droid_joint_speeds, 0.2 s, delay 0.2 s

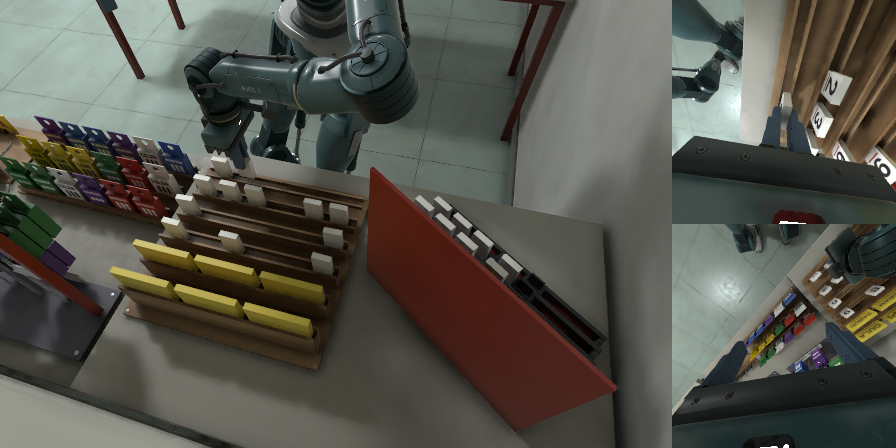R joints 114 9 -89 85 -67 97 -103, 416 25 374, 0 0 -100, 0 100 0, 110. L joints 74 55 -99 123 70 -77 13, 342 203 70, -1 -1 -100, 85 53 -1, 10. Torso joints 444. Base. Camera 547 776 695, -33 -44 -84, -76 65 -4

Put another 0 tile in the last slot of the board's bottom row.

[0.00, 0.00, 0.00, 0.00, 0.00, 0.00, 0.00, 0.00, 0.10, 0.90, 0.08, 0.40, 0.15, -0.03, -0.72, 1.00, 0.000, 0.000, 0.000, 0.00]
